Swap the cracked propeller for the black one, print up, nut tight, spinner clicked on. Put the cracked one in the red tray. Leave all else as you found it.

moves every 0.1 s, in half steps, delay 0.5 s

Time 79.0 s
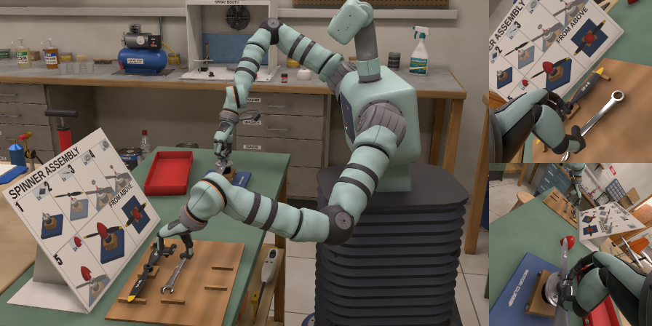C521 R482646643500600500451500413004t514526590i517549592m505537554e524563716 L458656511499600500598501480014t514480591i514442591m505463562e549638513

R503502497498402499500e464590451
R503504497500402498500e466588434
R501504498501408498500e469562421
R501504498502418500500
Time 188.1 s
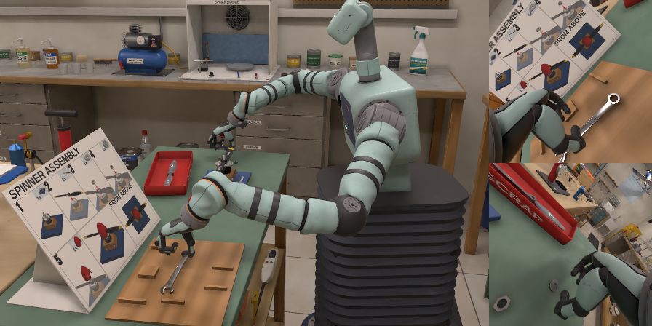C521 R478662704500600500402500519019t513518591i514561592m506536562e553610753 L458657511500600501598501479014t514479590i514442592m505463562e553629505

hold
L502504500
hold
hold
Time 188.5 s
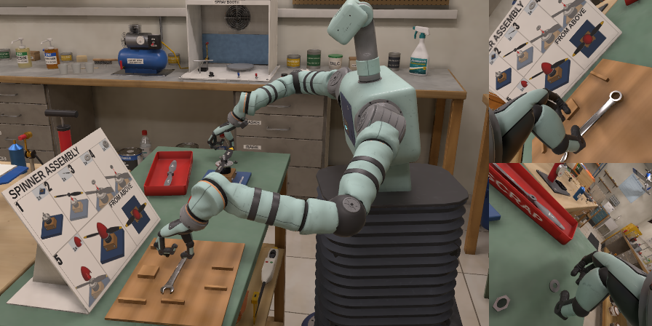C521 R478662704500600500402500519019t513518591i514561592m506536562e553610753 L458656511500600500598500479014t514479590i514442592m505463562e553629505

hold
R503504497
R503508495
R502516491
R502522491
R502522491 L501502498
R504518493
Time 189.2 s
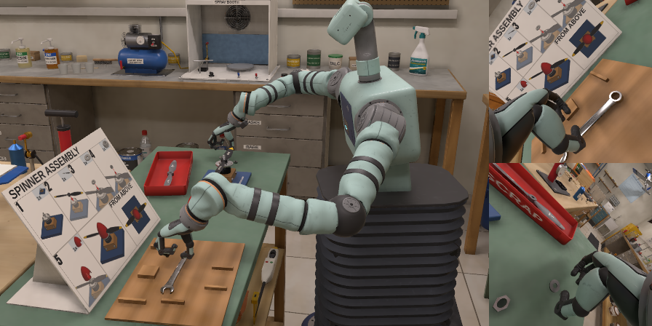C521 R478662704500600500402500519019t513518591i514561592m506536562e554610753 L458657512500600500598500479014t514479590i514442592m505463562e553629505

R503514495
R501510498
R503506497
R503504497
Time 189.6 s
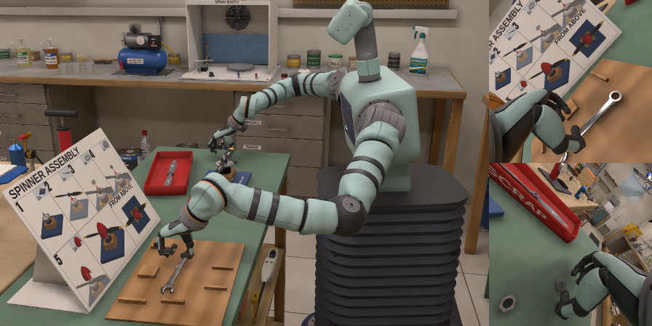C521 R478666703500600500402500519019t513518591i514561592m506536562e553613752 L458657512500600500598500479014t514479590i514442592m505463562e553629505

hold
hold
Rt500502500i500497500
Rt501505500i501495500
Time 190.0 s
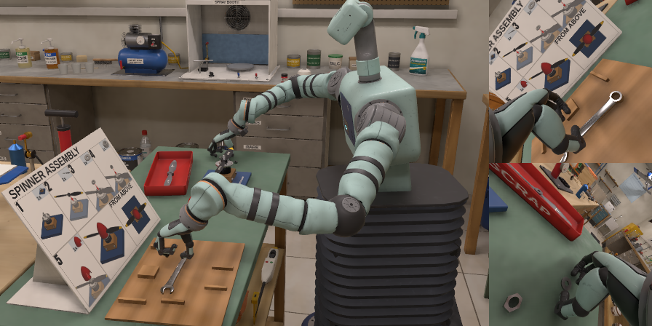C521 R478669703500600500402500519019t513518591i514562592m506536562e553614752 L458657512500600500598500479014t514479590i514442592m505463562e553629505

hold
Ri501495501
Ri500496501
Rt500501500i500495501
Rt500502500i500495500
Rt500503500i500495500
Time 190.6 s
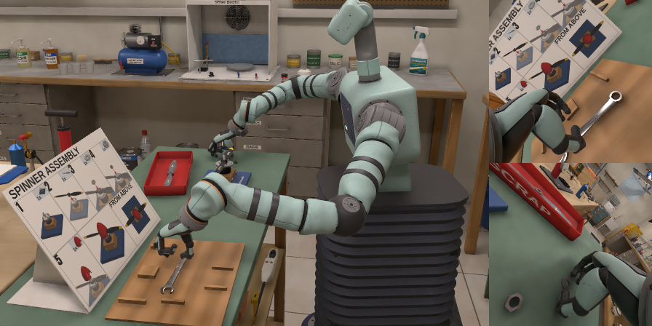C521 R478669703500600500402500519013t514521591i514558591m506536562e553615752 L458657512500600500598500479014t514479590i514442592m505463562e553629505

Rt500504500i500495500
Rt500501499i500498499
Rt501503498i501496498m500500498
Rm500500497
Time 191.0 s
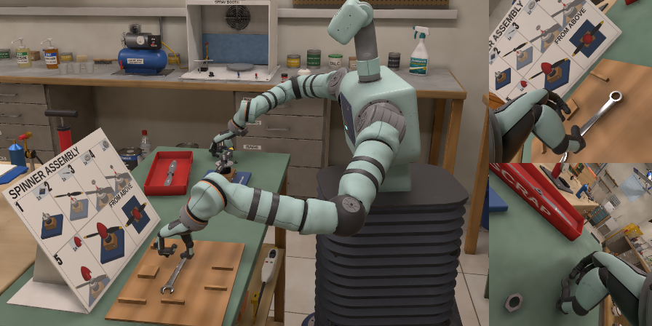C521 R478669703500600500402500519008t514523591i515552592m506536562e553615752 L458657511500600500598500479014t514479590i514442592m505463562e553629505

Rt501505498i501495498
Rt500504498m500500498
hold
R501500498m500500498
R501494498
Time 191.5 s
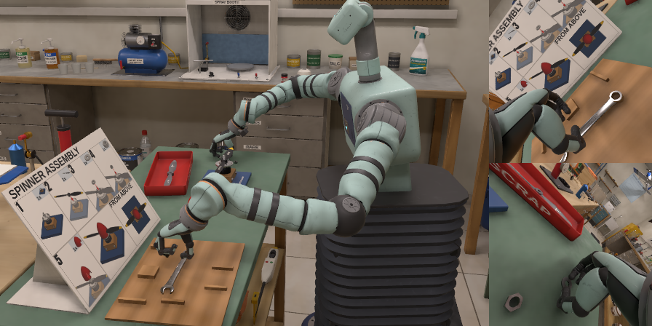C521 R478669703500600500402500519008t514524591i515551591m506536561e553615752 L458657511500600500598500479014t514479590i514442592m505463562e553629505

R501488498
R503482497t501505498i501494498m500501499
R503478497
R503482497t500506498i501493497m500501498
R501490498t500508497i501492496m500500498
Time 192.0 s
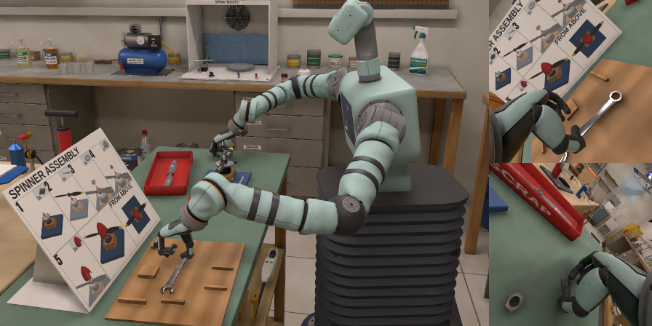C521 R478668703500600500402500519007t514524591i515551592m506536558e553614752 L458657512500600500598500479014t514479590i514442592m505463562e553629505

R501496498
Rt501509496i502491495m500500498
hold
hold
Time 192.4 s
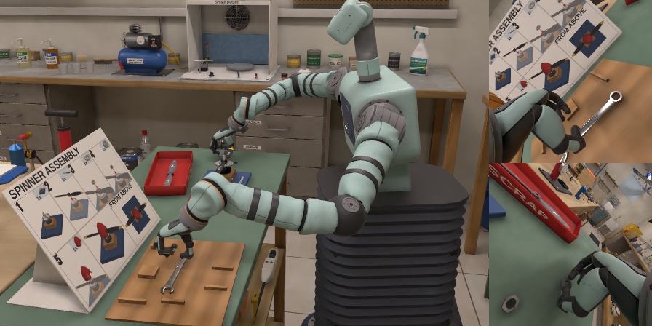C521 R478664703500600500402500519008t515524591i515551592m506537557e553612752 L458657512500600500598500479014t514479590i514442592m505463562e553629505

R503492495
R504480491
R503462485
R504446481
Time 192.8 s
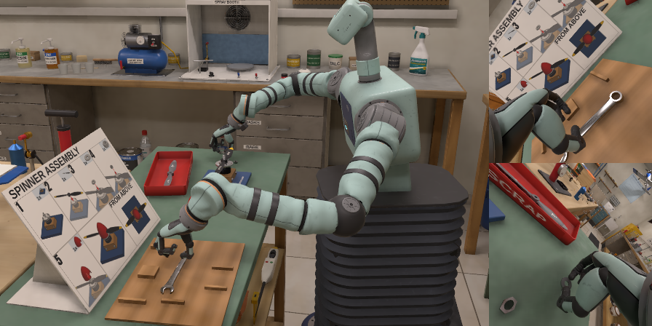C521 R478664703500600500402500519008t515524591i515551592m506537554e553612752 L458657512500600500598500479014t514479590i514442592m505463562e553629505

R503436479498500500500
R503434477
R504438472
R504446464
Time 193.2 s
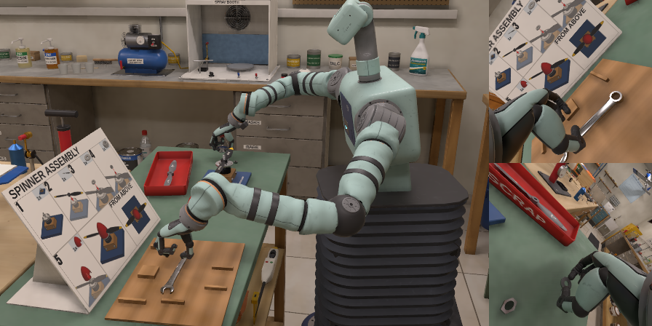C521 R478660702500600500402500519008t515524591i515551592m506537554e552610752 L458657512500600500598500479014t514479590i514442592m505463562e553629505

R507462449498500500500
R508476439
R507484433
R506490429498500500500
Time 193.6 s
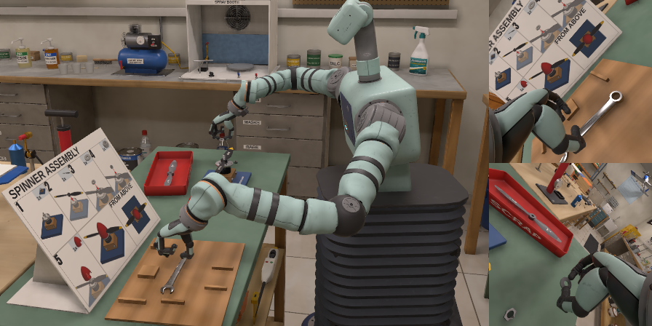C521 R478646697499600500402499519008t515524591i515551592m506537554e548603751 L458657512500600500598500479014t514479590i514442592m505463562e553629505

R508494426
R509496426498500500500
R508496426
R508498426498500500500
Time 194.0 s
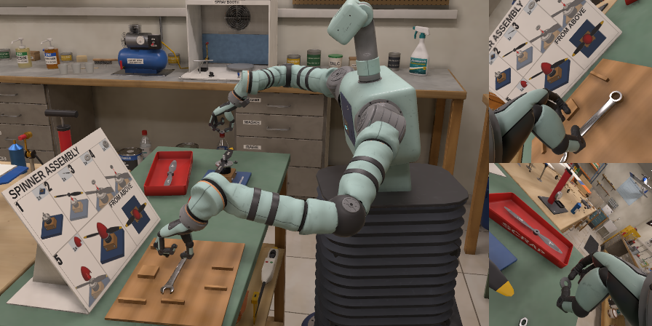C521 R479639686499600499402499519008t515524591i515551592m506537554e539602745 L458657512500600500598500479014t514479590i514442592m505463562e553629505

R508500428
R508502430499500502500
R508506437497500503500
R507510443
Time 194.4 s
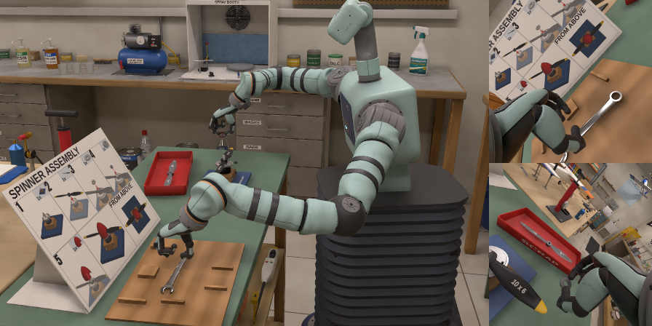C521 R480637670499600497402499519008t515524591i515551592m506537554e528602735 L458657512500600500598500479014t514479590i514442592m505463562e553629505

R507514451
R507516459
R506516472
R504514483
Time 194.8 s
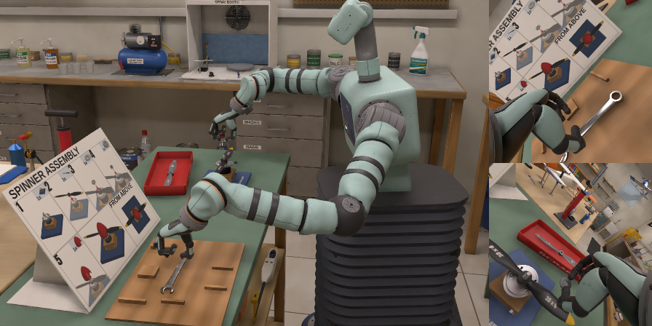C521 R481637655498600497402499520008t515524591i515551592m506537554e520602723 L458657511500600500598500479014t514479590i514442592m505463562e553629505

R504512491498500500500
R503508495
hold
hold
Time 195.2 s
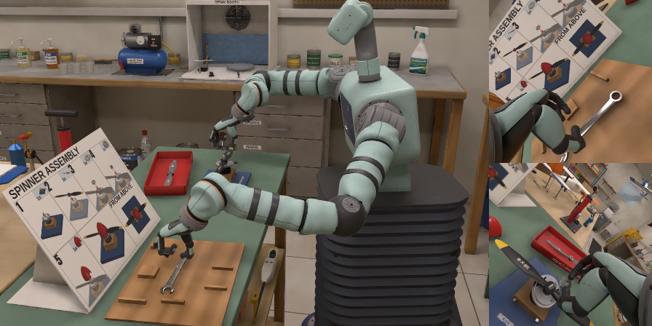C521 R482641646498600496402499520008t515524591i515551592m506537554e516603715 L458657511500600500598500479014t514479590i514442592m505463562e553629505

hold
hold
hold
R506500499
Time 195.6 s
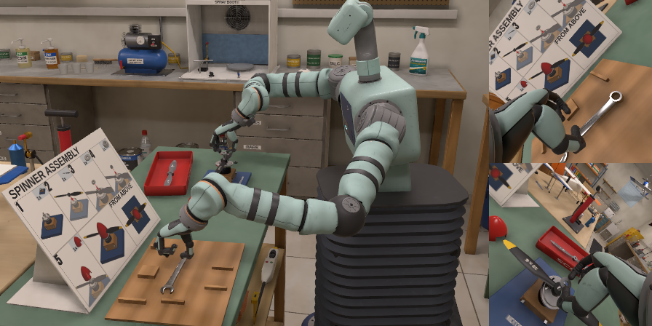C521 R482643644497600495402499520008t515524591i515551592m506537554e516605715 L458657512500600500598500479014t514479590i514442592m505463562e553629505

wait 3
R503502497498500500500
R504504499496500499500
R502504500494500499500
R502504500492500500500
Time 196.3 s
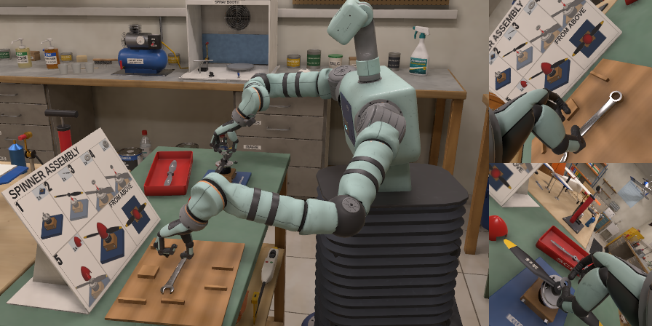C521 R482643644497600495402499520008t515524591i515551592m506537554e516605715 L458657512500600500598500479014t514479590i514442592m505463562e553629505

R504504499
R504504499498500500500
R503506497
R503506497
hold
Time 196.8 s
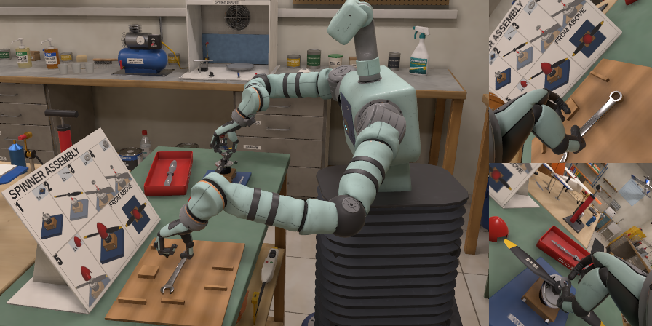C521 R482643645498600491402500520008t515524591i515551592m506537554e517607717 L458657512500600500598500479014t514479590i514442592m505463562e553629505

R503502497
hold
hold
R503502497
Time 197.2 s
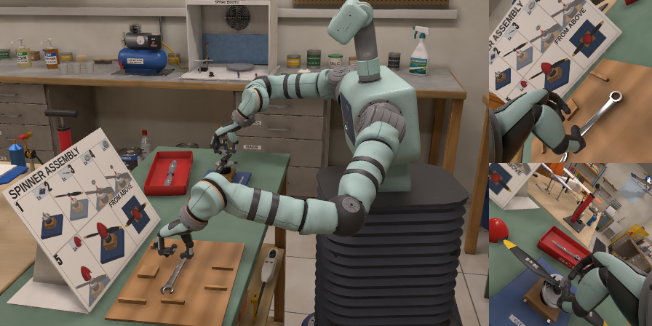C521 R482644645498599489402500519008t515524591i515551592m506537554e518608718 L458657512500600500598500479014t514479590i514442592m505463562e553629505

R503504497
R503506497
R503510497
R503510497
R503510497
R503508497
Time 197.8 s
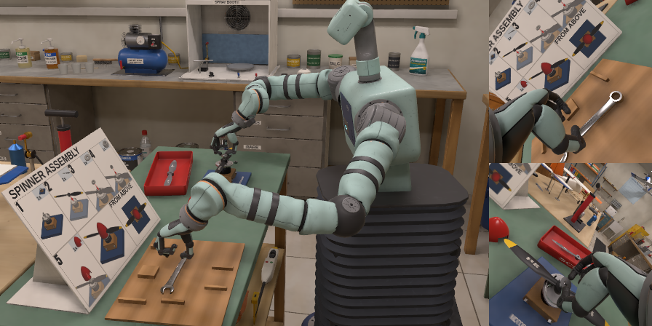C521 R482645645498599489402500520008t515524591i515551592m506537554e518608718 L458657512500600500598500479014t514479590i514442592m505463562e553629505

hold
R503502497
hold
hold
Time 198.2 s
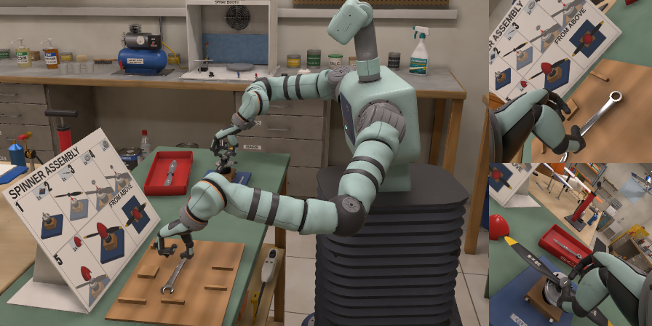C521 R482647645498599489402500520008t515524591i515551592m506537554e518610718 L458657512500600500598500479014t514479590i514442592m505463562e553629505

Rt501507497i501493497m500500499
Rt500502499i500498499
Rt500499500i500501500m500500501
Rt500498500m500500501
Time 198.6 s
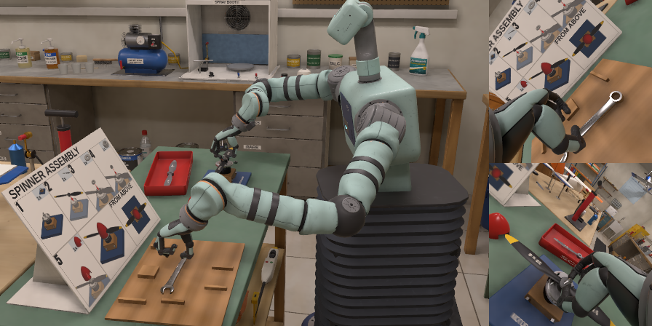C521 R482648645498599489402500520008t515524591i515551592m506537554e518610718 L458657512500600500598500479014t514479590i514442592m505463562e553629505

Rt500497500i500502500
Rt499495500i499507500m500500502
Rt499494500i499509500m500499505
Rt500496499m500499506
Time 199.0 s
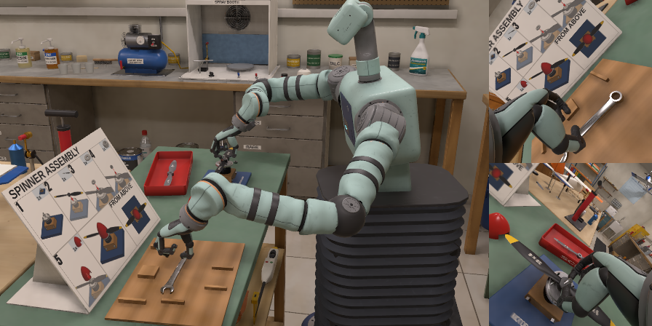C521 R482648645498599489402500520008t515524591i515551592m506537553e518610718 L458657512500600500598500479014t514479590i514442592m505463562e553629505

Rm500500505
Rm500500504
Rt500501500
Ri499500499
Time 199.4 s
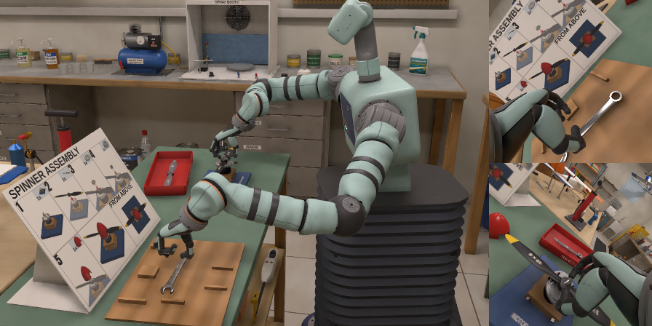C521 R482648645498599489402500519016t514519591i515557592m506537556e518610718 L458657512500600500598500479014t514479590i514442592m505463562e553629505

hold
R503498497
R503494497
R504486499
R504480499
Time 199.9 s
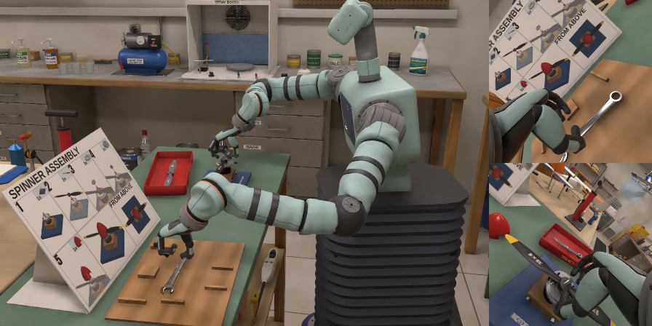C521 R482648645498599489402500520019t514518590i514561592m506536562e518610718 L458657512500600500598500479014t514479590i514442592m505463562e553629505

R504478501
R505476505
R505480505
R503488503
R502494500
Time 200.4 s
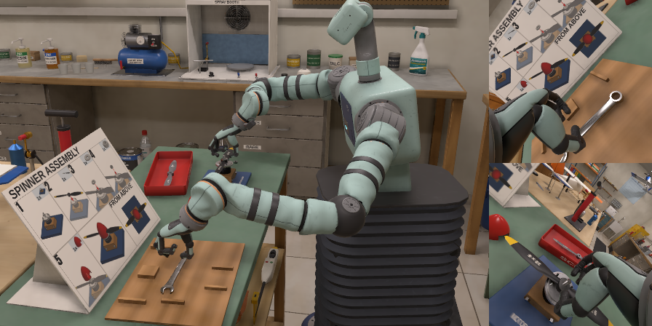C521 R482645645498599489402500520018t514518590i514561591m506536562e518608718 L458657512500600500598500479014t514479590i514442592m505463562e553629505

hold
hold
hold
R507500513t500502500
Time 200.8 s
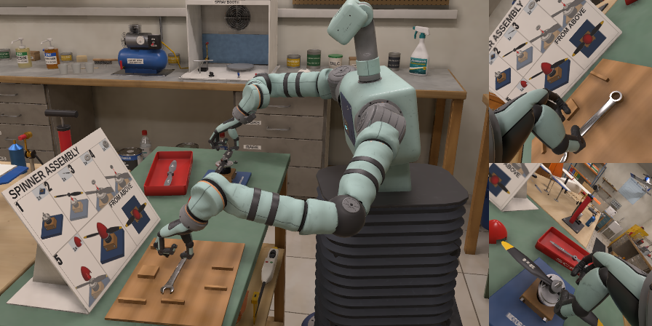C521 R483641646498599489402500519018t514518590i514561591m506536562e518605719 L458657512500600500598500479014t514479590i514442592m505463562e553629505

R509496531502500500500t500503500i501497500m500500499e520508534
R514492558506502499500t500502500i500498500m499500500e533502554
R519490584508502498500
R523492599510502498500t500504499i500496499m500500499
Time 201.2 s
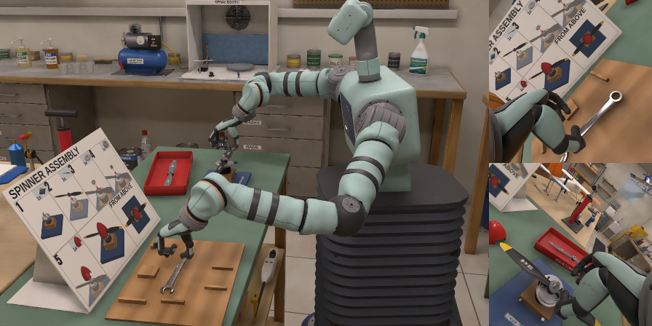C521 R482640646498599489402500520018t514518590i514561591m506536562e518604719 L458657512500600500598500479014t514479590i514442592m505463562e553629505

R524500603510502498500t499500500i500499500m500500501
R522516595508502498500t500502499i501497499m501500500
R519536584508502498500t500500501i500500501m500500501
R515560564506502499500t500501500i500498500
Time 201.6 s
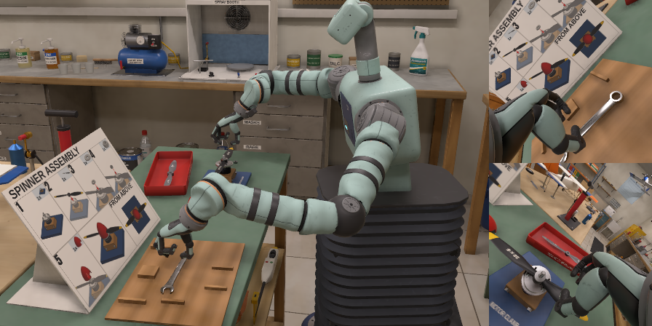C521 R485639660498600492402500520015t514520590i514559591m505536562e525603730 L458657512500600500598500479014t514479590i514442592m505463562e553628505

R510576545504502499500t500499501i499501501
R509578531i500501500
R507568521504500499500
R504546509
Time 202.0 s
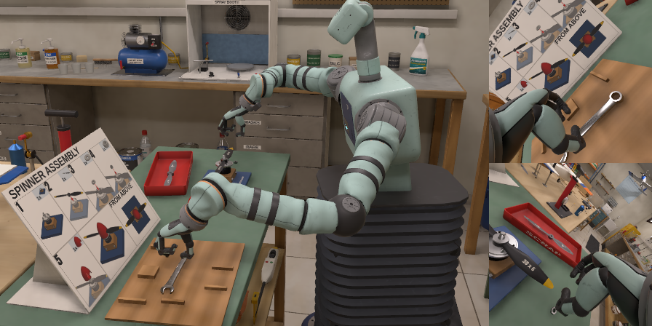C521 R489642681499600498402500521012t514522590i515556591m505536562e541601746 L458657512500600500598500479014t514479590i514442592m505463562e553629505

R504526501
R503512497
hold
hold
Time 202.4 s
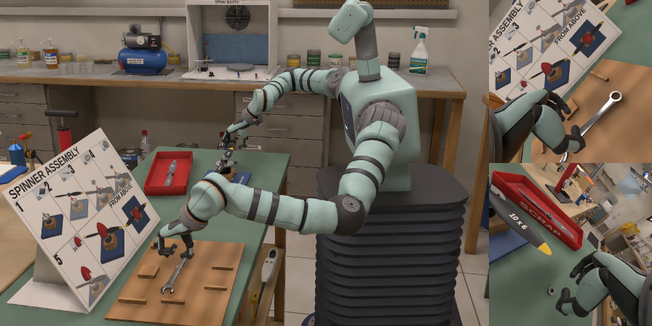C521 R491658690500600500402500522013t514521591i514557591m505536562e549608750 L458657512500600500598500479014t514479590i514442592m505463562e553629505

R503504497
R503508495
R502514491
R502520489
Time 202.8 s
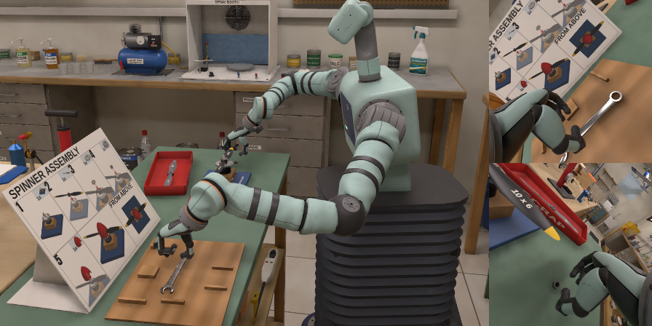C521 R491662690500600500402500522013t514521591i514557591m505536562e549610750 L458657512500600500598500479014t514479590i514442592m505463562e553629505

R502520489500502502500
R503518493
R503514495
R503510495
R503508497
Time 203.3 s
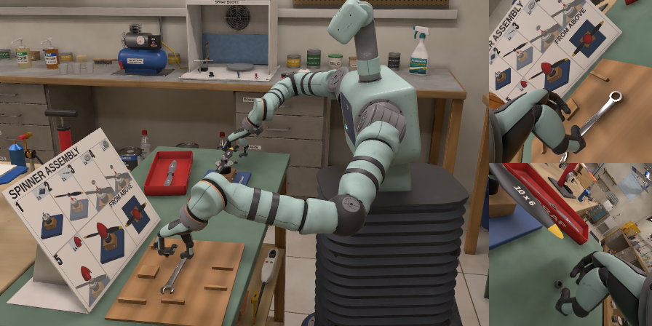C521 R491664690500600500402500522013t514521591i514557591m505536562e549613750 L458657512500600500598500479014t514479590i514442592m505463562e553629505

hold
hold
Rt501503500i500498501
Rt500505500i500496501
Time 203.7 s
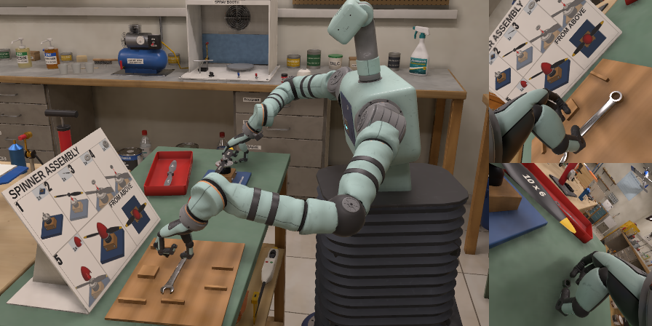C521 R491668689500600500403500523013t514521591i514557591m505536562e548615749 L458657512500600500598500479014t514479590i514442592m505463562e553629505

Ri500495500
Rt500503500i500495500
Ri501495500
Rt501501500i501495500
Rt500502500i500495500
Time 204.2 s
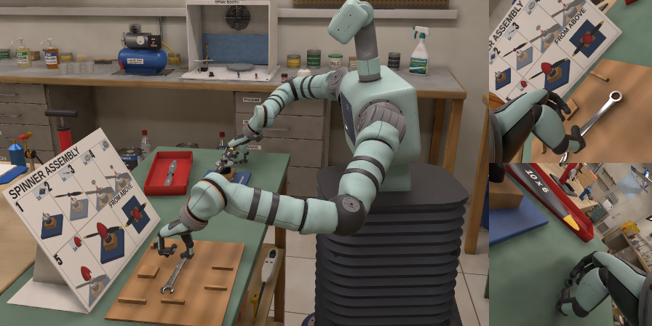C521 R491669689500600500403500523011t514522591i515557592m505536562e549616749 L458657511500600500598500479014t514479590i514442592m505463562e553629505

Rt500499499i500499499
Rt500501498i500498498m500500499
Rt501503498i501497498m500500497
hold
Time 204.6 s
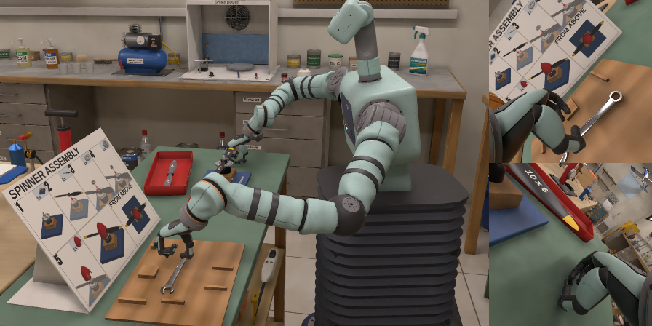C521 R491669689500600500403500523005t514526591i515551592m505536562e549616749 L458657512500600500598500479014t514479590i514442592m505463562e553629505

Rt501504499i501496499m500500497
Rt500505499m500500497
hold
Ri500495498m500500497
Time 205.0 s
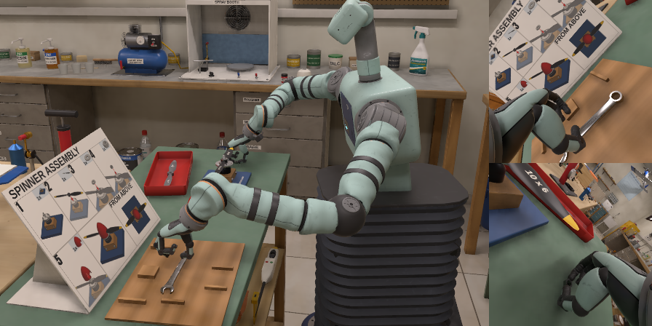C521 R491669689500600500403500523004t514526590i515549591m505536562e549616749 L458657512500600500598500479014t514479590i514442592m505463562e553629505

hold
Rm500500497
R501498498
R501492498
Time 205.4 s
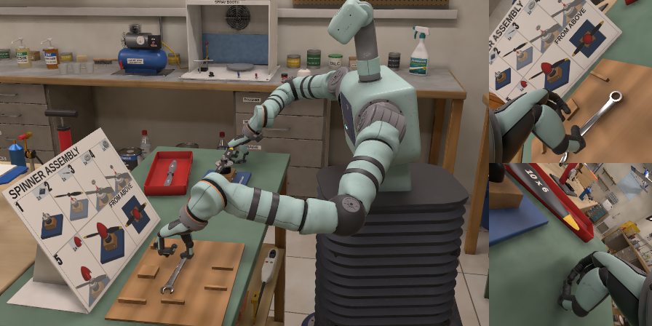C521 R491669689500600500403500523003t515527590i516548591m505536558e549616749 L458657512500600500598500479014t514479590i514442592m505463562e553629505

R503486497m500501499
R503482497
R503482497
R503484495
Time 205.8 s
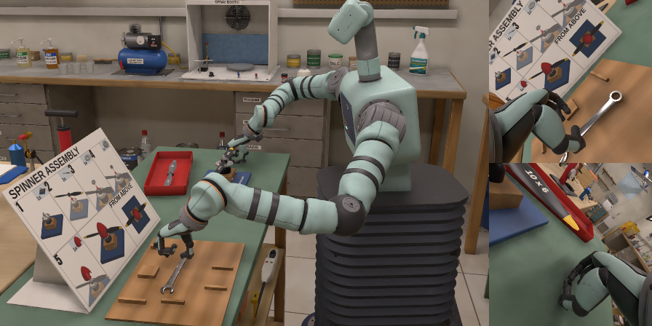C521 R491669689500600500403500523003t515527591i515548592m505536555e549616749 L458657512500600500598500479014t514479590i514442592m505463562e553629505

R501488496
hold
hold
hold
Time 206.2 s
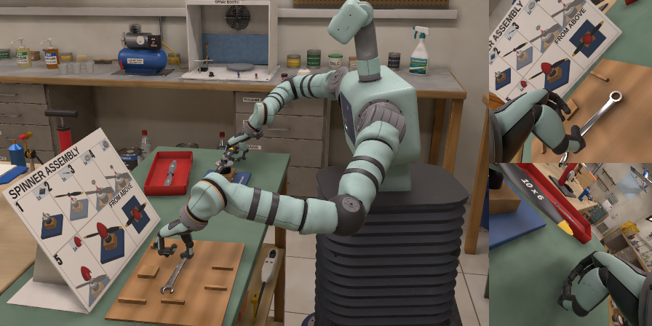C521 R491665689500600500403500523003t515527591i515548592m505537553e548613749 L458657512500600500598500479014t514479590i514442592m505463562e553629505

R503492495
R503480493500498500500
R502464489500496500500
R500448484500494500500
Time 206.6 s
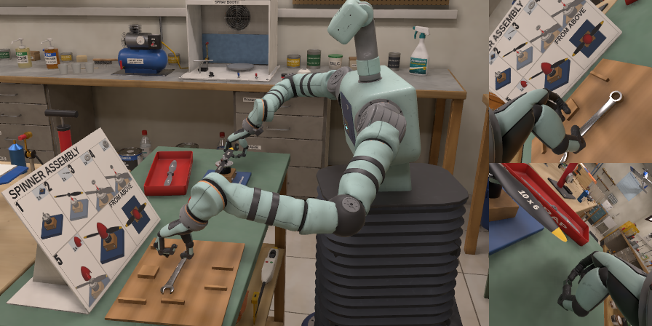C521 R491663689500600500403500523004t515527591i515548592m505537553e548613749 L458657512500600500598500479014t514479590i514442592m505463562e553629505

R500440482500494500500
R500438482500494498500
R499440478500492498500
R495446470500490500500
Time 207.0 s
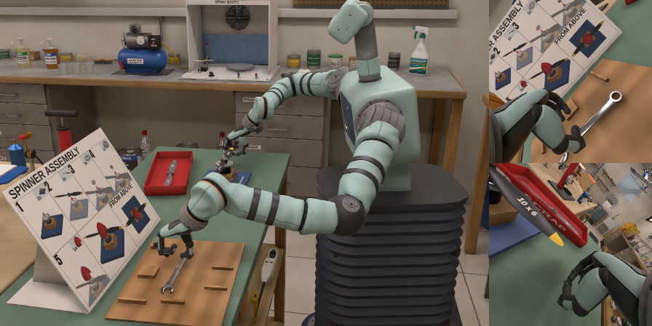C521 R491659688500600500402499521004t515527591i515548592m505537553e547610749 L458657512500600500598500479014t514479590i514442592m505463562e553629505

R494458458500486500500
R492472446500482500500
R490484439500480500500
R490490432500478500500
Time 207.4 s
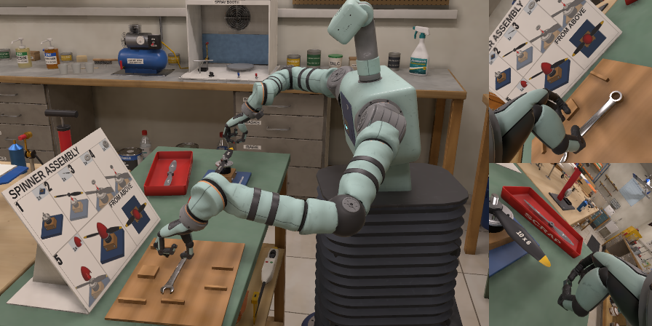C521 R490645684500600500401500516004t515527591i515548592m505537553e544603748 L458657512500600500598500479014t514479590i514442592m505463562e553629505

R490492430500478502500
R490496432500480502500
R490500432498480500500
R490502432498480500500
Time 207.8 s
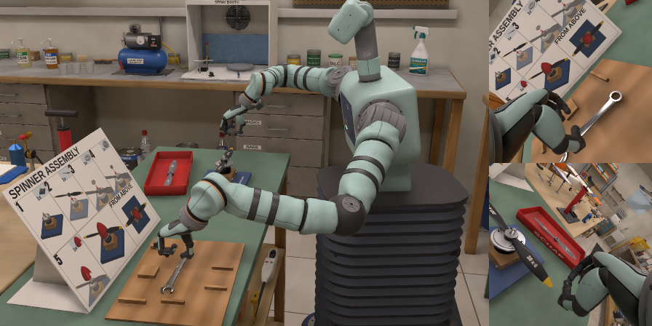C521 R488638673500600500400500503004t515527591i515548592m505537553e536602742 L458657512500600500598500479014t514479590i514442592m505463562e553629505

R492506440500482500500
R492510448500484500500
R494516456498488500500e488534474
R498518464498490500500
